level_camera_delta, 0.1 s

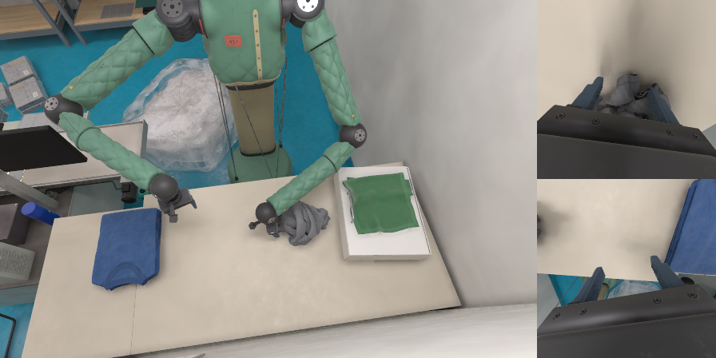R -366 1022 394, 0 100 0, -90 0 -43, 80. L -1 1277 402, 19 98 2, -10 0 99, 77. Base. Camera 1313, -3 89 46, 100 3 0

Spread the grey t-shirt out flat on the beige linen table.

R499500499500499501500 L502504500500500499500 B500500500
